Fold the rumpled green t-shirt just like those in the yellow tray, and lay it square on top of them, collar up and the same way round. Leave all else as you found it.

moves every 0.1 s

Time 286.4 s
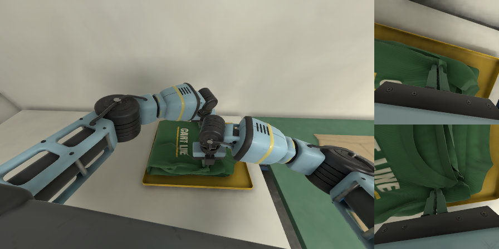C546 R516623312500600500600500499004e587573282 L516624367500597524600500499002e455554310 E509546

hold
hold
L500501500500500500504
R500501500500500500504
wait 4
R500499499 L501499500
R501496499500500501500 L501496500
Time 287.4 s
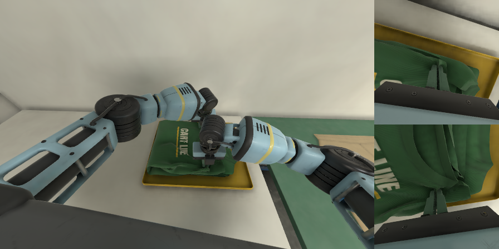C546 R516623312500600500600500499004e587573282 L516624367500597524600500499002e455554309 E509546

R501493500 L501493500
R501492500500500501500 L502491500
R502492500500500502500 L503490500
R504492499500500502500 L504490500501500500500
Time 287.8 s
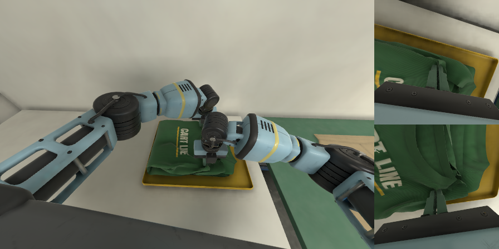C546 R516619311498600500600502499004e589571282 L517620366500597524600500499002e455552310 E509546

R504492499500500502500 L504492500
R505493500500500503500 L505493499501500500500
R506495500500500504500 L506494499502500500500
R508496499500500504500 L508495500502500500500
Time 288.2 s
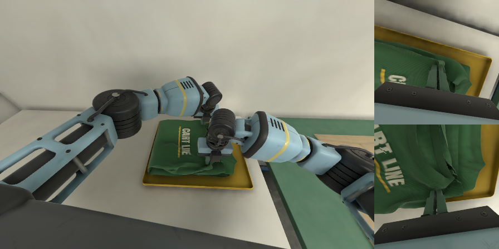C546 R519616311493600500600507499004e593571280 L519617366500596527600500499002e456550309 E509546

R510497499500500504500 L511496500503500500500
R512497500500500505500 L512496500503500500500
R512498500499500505500 L512497499503501500500
R512499499499500505500 L512497499503500499500
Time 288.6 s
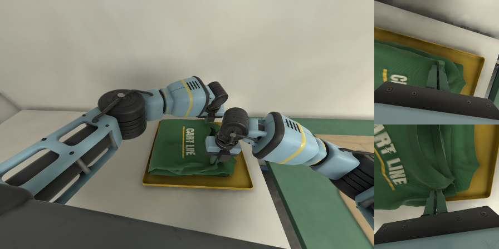C546 R524615311486599500599514499004e600571276 L524615366500595531600500499002e460550308 E509546

R512499499500500504500 L512499500503500499500
R512500499500500504500 L512500500503500500500e512497495
R510501500500500504500 L511502499504500500500
R510502500500500503500 L510502500504500500500
